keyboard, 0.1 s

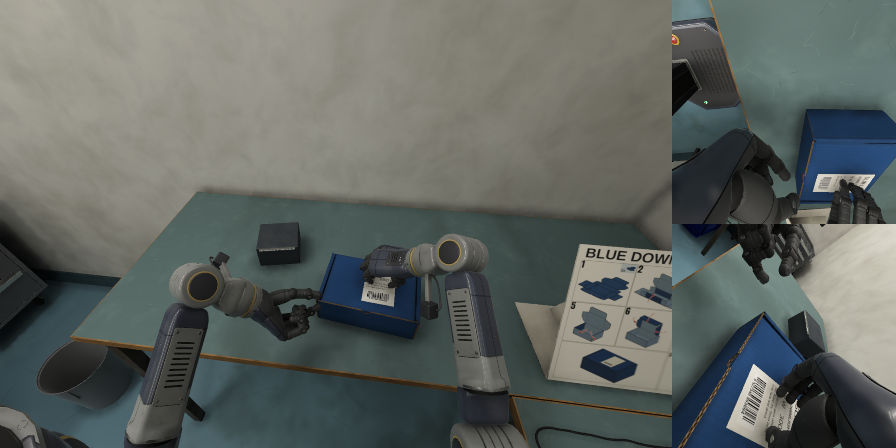R 110 550 413, 2 95 31, -94 -8 32, 34, tips 14 22 124, 21 70 126, 4 71 125, -12 71 121, -27 74 109. L -43 503 326, 91 16 38, 6 -96 26, 6, tips 15 -32 124, 15 -62 125, 6 -43 74, -10 -40 66, -22 -39 59. Base. Camera 646, 0 66 75, 100 0 0

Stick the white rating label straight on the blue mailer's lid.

R> a1 s8
